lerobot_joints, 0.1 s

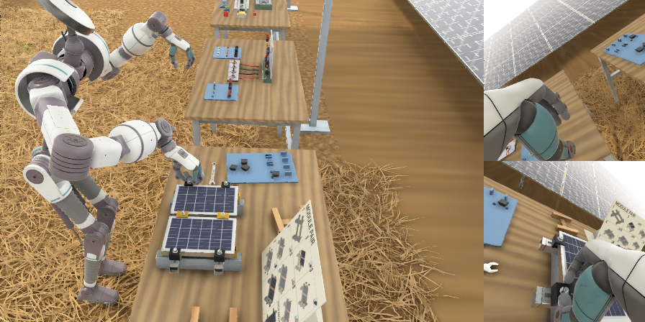R joints 116 65 -116 134 39 -79 102, 576 -272 115, 0 -1 -100, 92 -38 0, 10, tips 24 36 134, 26 79 135, 8 55 93. L joints 4 56 49 133 69 -97 14, 445 524 290, 0 0 -100, -100 0 0, 40, tips 21 -28 153, 33 -89 155, 9 -88 155. Torso joints 503. Base. Camera 807 -1739 1232, -1 83 -56, 100 3 2
{"right_j1.pos": 115.6, "right_j2.pos": 64.7, "right_j3.pos": -115.7, "right_j4.pos": 133.6, "right_j5.pos": 39.3, "right_j6.pos": -78.9, "right_j7.pos": 102.1, "right_grip.pos": 9, "right_thumb_x.pos": 23.9, "right_thumb_y.pos": 36.3, "right_thumb_z.pos": 133.5, "right_index_x.pos": 26.0, "right_index_y.pos": 79.4, "right_index_z.pos": 135.2, "right_middle_x.pos": 8.4, "right_middle_y.pos": 54.6, "right_middle_z.pos": 92.8, "left_j1.pos": 3.9, "left_j2.pos": 55.8, "left_j3.pos": 48.9, "left_j4.pos": 132.7, "left_j5.pos": 69.2, "left_j6.pos": -96.7, "left_j7.pos": 14.3, "left_grip.pos": 34, "left_thumb_x.pos": 21.0, "left_thumb_y.pos": -28.1, "left_thumb_z.pos": 153.2, "left_index_x.pos": 33.4, "left_index_y.pos": -88.8, "left_index_z.pos": 154.7, "left_middle_x.pos": 8.6, "left_middle_y.pos": -88.1, "left_middle_z.pos": 154.7, "t1.pos": 503.1, "forward.pos": 0.0, "left.pos": 0.0, "turn_left.pos": 0.0}

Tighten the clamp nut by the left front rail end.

{"right_j1.pos": 117.6, "right_j2.pos": 68.9, "right_j3.pos": -118.1, "right_j4.pos": 133.4, "right_j5.pos": 38.0, "right_j6.pos": -66.3, "right_j7.pos": 87.6, "right_grip.pos": 7, "right_thumb_x.pos": 23.8, "right_thumb_y.pos": 36.9, "right_thumb_z.pos": 133.5, "right_index_x.pos": 25.9, "right_index_y.pos": 77.7, "right_index_z.pos": 134.7, "right_middle_x.pos": 8.4, "right_middle_y.pos": 54.7, "right_middle_z.pos": 93.0, "left_j1.pos": 3.9, "left_j2.pos": 55.9, "left_j3.pos": 48.8, "left_j4.pos": 132.7, "left_j5.pos": 69.1, "left_j6.pos": -96.7, "left_j7.pos": 14.3, "left_grip.pos": 33, "left_thumb_x.pos": 21.1, "left_thumb_y.pos": -28.2, "left_thumb_z.pos": 153.2, "left_index_x.pos": 33.4, "left_index_y.pos": -89.0, "left_index_z.pos": 154.8, "left_middle_x.pos": 8.6, "left_middle_y.pos": -88.0, "left_middle_z.pos": 154.7, "t1.pos": 503.3, "forward.pos": -0.1, "left.pos": -0.1, "turn_left.pos": 0.0}
